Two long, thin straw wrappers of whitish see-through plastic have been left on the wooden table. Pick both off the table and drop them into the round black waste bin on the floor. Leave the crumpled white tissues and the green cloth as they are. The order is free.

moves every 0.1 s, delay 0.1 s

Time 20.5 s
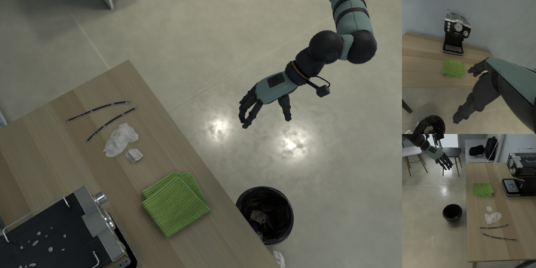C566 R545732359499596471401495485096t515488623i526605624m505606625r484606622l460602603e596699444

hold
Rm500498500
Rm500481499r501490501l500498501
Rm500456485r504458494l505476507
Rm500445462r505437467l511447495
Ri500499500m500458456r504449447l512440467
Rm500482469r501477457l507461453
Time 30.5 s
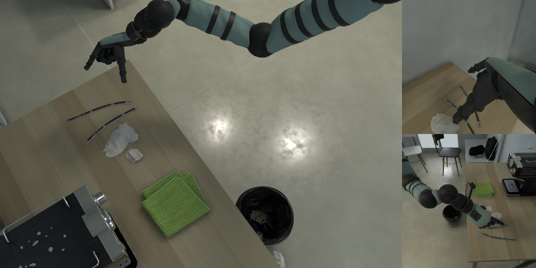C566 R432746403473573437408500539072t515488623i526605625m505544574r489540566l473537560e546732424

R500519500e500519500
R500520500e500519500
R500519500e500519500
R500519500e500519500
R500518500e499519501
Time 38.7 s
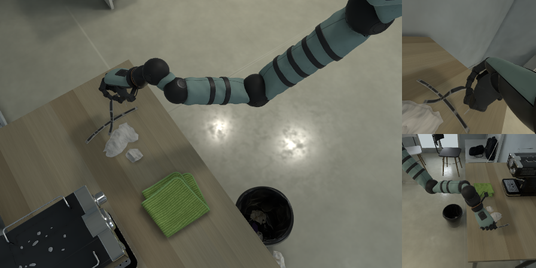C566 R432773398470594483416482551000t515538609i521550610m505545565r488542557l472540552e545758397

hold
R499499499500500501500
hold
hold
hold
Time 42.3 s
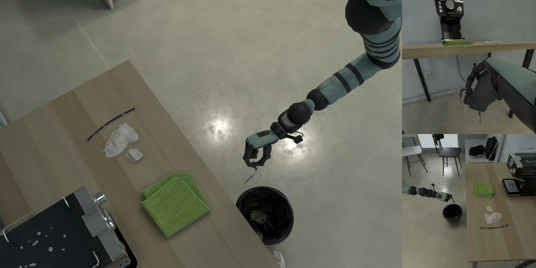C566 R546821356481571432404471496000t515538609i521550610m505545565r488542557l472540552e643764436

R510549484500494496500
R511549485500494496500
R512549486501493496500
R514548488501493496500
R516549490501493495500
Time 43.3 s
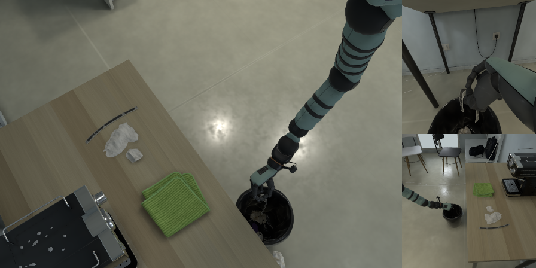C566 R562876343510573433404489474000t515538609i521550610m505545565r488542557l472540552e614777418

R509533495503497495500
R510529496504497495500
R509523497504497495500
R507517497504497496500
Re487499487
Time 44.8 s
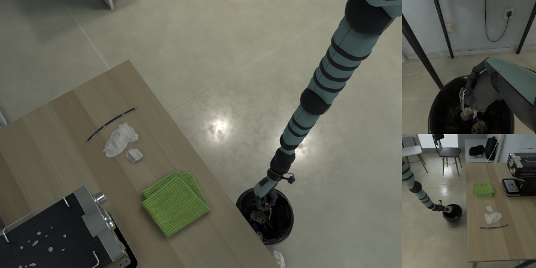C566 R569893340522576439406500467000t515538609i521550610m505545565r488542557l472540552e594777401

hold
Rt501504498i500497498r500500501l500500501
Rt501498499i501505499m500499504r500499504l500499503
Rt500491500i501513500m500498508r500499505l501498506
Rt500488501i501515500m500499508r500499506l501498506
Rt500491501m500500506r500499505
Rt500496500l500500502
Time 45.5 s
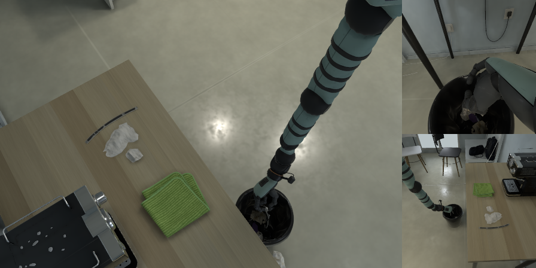C566 R569893340522576439406500467010t515528609i522564610m505543573r489541564l473537559e594777401

hold
Rr500500501
hold
hold
hold
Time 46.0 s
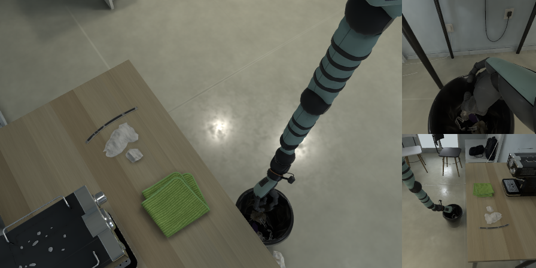C566 R569893340522576439406500467012t515527609i523565610m505543574r489540566l473538559e594777401

hold
hold
hold
hold
hold
R496493502499501501500
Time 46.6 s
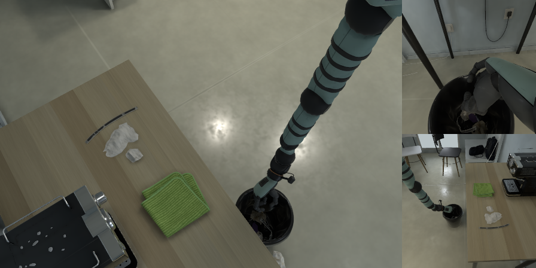C566 R569893340522576439406500467012t515527609i523565610m505543574r489540566l473538559e594777401

R492485503498503503500
R493482507498504503500
R492481504497503503500
R489481502497503504500
R488475505498504504500
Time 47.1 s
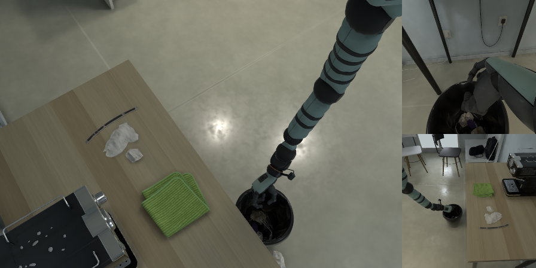C566 R564885342515575435404494472012t515527609i523565610m505543574r489540566l473538559e609778414

R487466508498505504500
R485460509498507504500
R481455508499508505500
R479452507499508505500
R479452508498508504500
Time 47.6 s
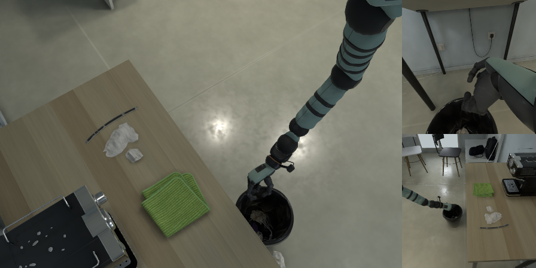C566 R555864346501574433402486483012t515527609i523565610m505543574r489540566l473538559e625773428

R479451509498508504500
R479451510499508504500
R480452511499508504500
R480452511499507504500
R480452510500507504500
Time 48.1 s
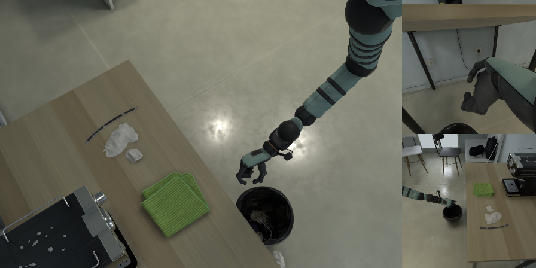C566 R543836351486572432402479498012t515527609i523565610m505543574r489540566l473538559e636768433

R478452510501507504500
R477454511501507504500
R476454511500507504500
R474455511500507503500
R471457511501508503500
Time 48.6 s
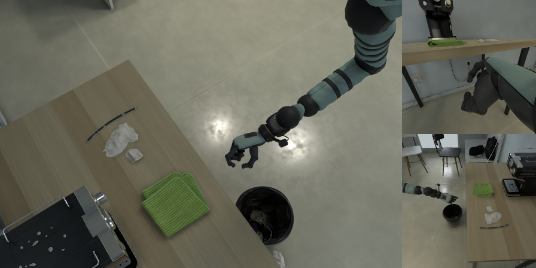C566 R530810358472571436404473511012t515527609i523565610m505543574r489540566l473538559e639768431

R469459511502508503500
R467461513502508503500
R464464514503509502500
R460468515504509501500
R457472515505509501500
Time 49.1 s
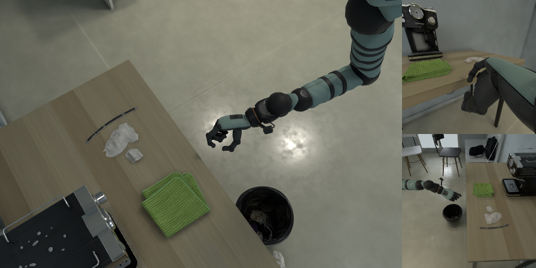C566 R513790364460572443408468524012t515527609i523565610m505543574r489540566l473538559e632772425

R455477516507509500500
R453482516508508498500
R451486517508508497500
R450490517508507495500
R450495517509506493500
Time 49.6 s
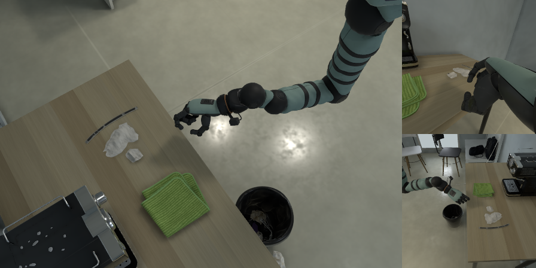C566 R484777374454580462412466534012t515527609i523565610m505543574r489540566l473538559e600778408

R449499518510506491500
R449503519510505489500
R449507519510504487500
R451510519510504485500
R454511518509504484500
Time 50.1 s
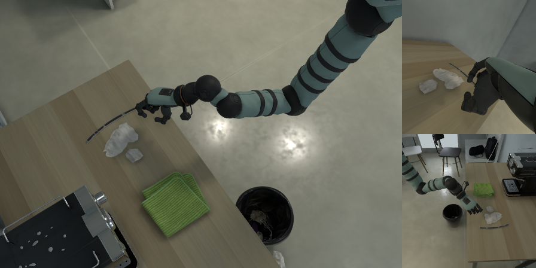C566 R456779385470593481410479537012t515527609i523565610m505543574r489540566l473538559e563768395

R459512516508504485500
R464514515507505486500
R471515513506505487500
R479512510504504490500
R490507505
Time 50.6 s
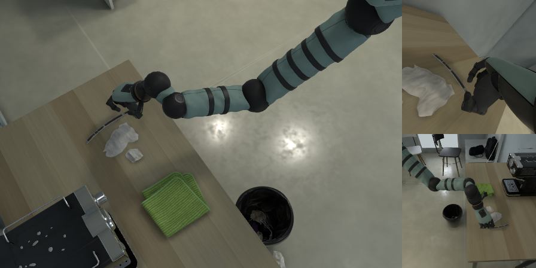C566 R437787393495600495410498543012t515527609i523565610m505543574r489540566l473538559e537750390

hold
R502501500500500500500
R500500500
hold
R500502500
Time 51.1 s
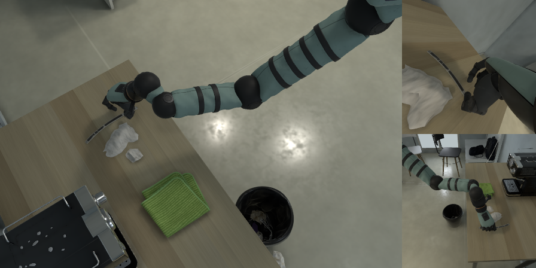C566 R435788394498600495410500544012t515527609i523565610m505543574r489540566l473538559e536749390

R501508499
R501512499
R501513499
R500511500
R500508500
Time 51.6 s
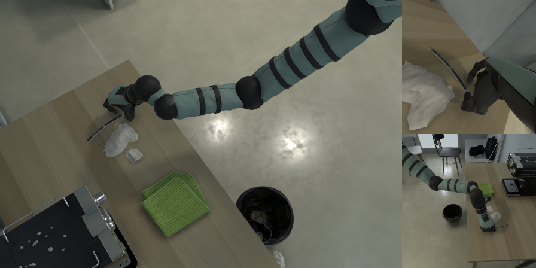C566 R436792394498600496410500544012t515527609i523565610m505543574r489540566l473538559e538750391

R500505500
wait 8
Rt500499500
hold
hold
R500501500
hold
hold
Rt500502501i500499501
Rt500505500i499496500
hold
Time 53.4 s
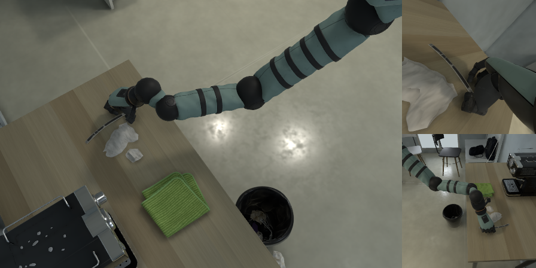C566 R436794394498600495410500544012t515527608i523565609m505543574r489540566l473538559e539751391

Rt500504500i499495500
Ri499495500
hold
Rt500502500i499495500
R500502500t500503500i500495500
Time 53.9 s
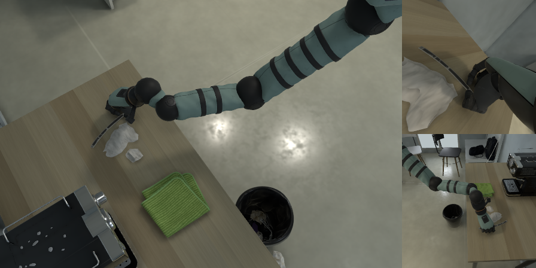C566 R436794394498600495410500544004t515532608i522558609m505543574r489540566l473538559e539751391

hold
R501501500t500504500i500496500
Ri500496500
Rt500504501i500496500
Rt500504501i500496500
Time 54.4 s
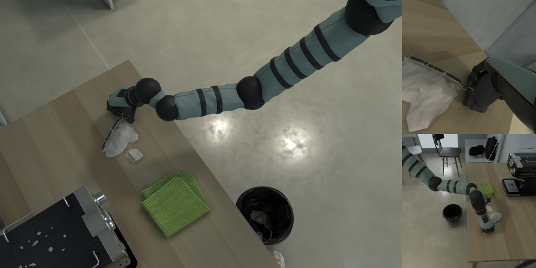C566 R436795394498600495410500544000t515536608i521551609m505543574r489540566l473538559e539751391

Ri500496499
Rt500504500
R501501501t501502499i500498498
Rt501505498i500495497m500500497r500500497l500500498
hold
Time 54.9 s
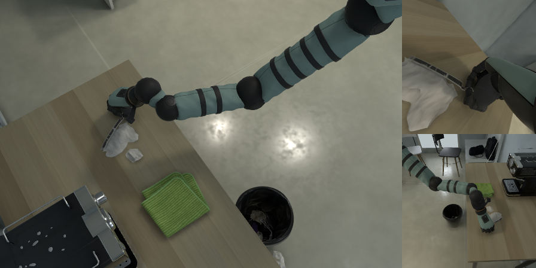C566 R436794394498600495410500544000t515538609i521550610m505543574r489540566l473538559e539751391

R500501500m500500497r500500497l500500497
Rm500500497r500500497
Rm500500497r500500497l500500498
Rm500500497r500500497l500500498
Rm500500497r500500497l500500498
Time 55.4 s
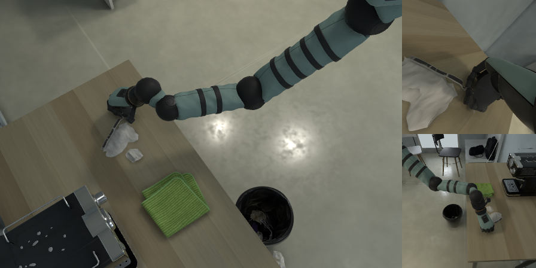C566 R436794394498600495410500544000t515538608i521550610m505544570r489540561l473538556e539751391

Rm500500497r500501498l500501498
Rm500500497r500501498
Rm500501498r500501499l500501499
Rr500501499l500501499
R501497500500499502500
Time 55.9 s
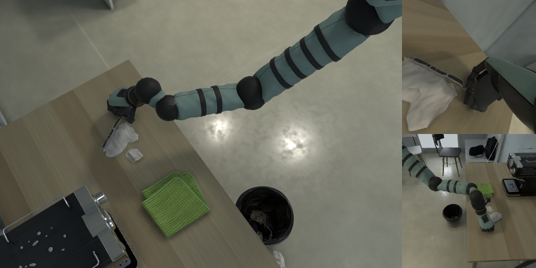C566 R436794394498600495410500544000t515538608i521550610m505544565r488542558l473539553e539751391

R505482499499497507500l500501499
R510467497497494513500
R515462494497493516500
R518464494497493515500
R517469492497494513500
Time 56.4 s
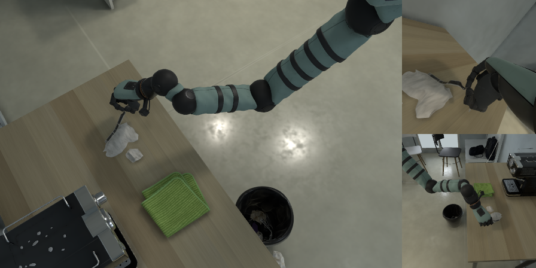C566 R441778391476597490408481535000t515538609i521550610m505545565r488542557l472540552e551762395

R514477494498496510500
R508488496499498505500
hold
hold
hold
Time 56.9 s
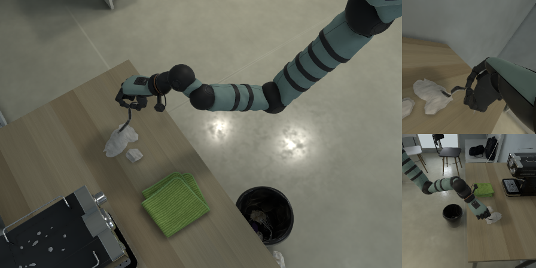C566 R444772390468594487409473532000t515538609i521550610m505545565r488542557l472540552e557766396

hold
R500500500
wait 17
R508492497499499504500
R518483494498497509500
R531479490497495512500
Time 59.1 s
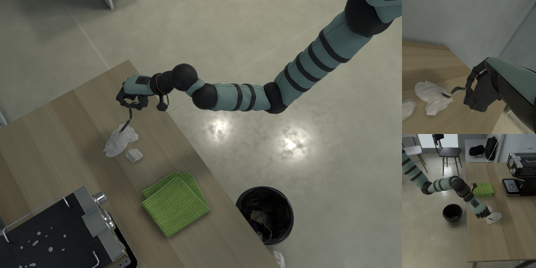C566 R448768388462591485410468531000t515538609i521550610m505545565r488542557l472540552e562768397

R539477487496495515500
R545479486496495516500
R550485486496494514500
R552491487496494513500
R552495488496493511500
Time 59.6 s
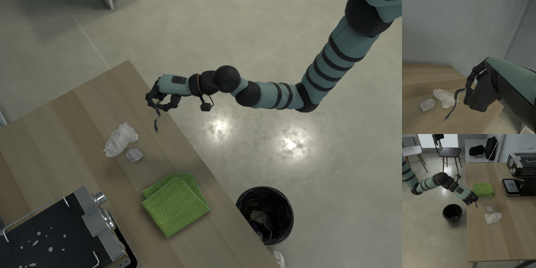C566 R470758382443578475418449526000t515538609i521550610m505545565r488542557l472540552e585776403

R552498487495493510500
R552502487495492508500
R552505488496491506500
R550508489496491504500
R549512488496491502500
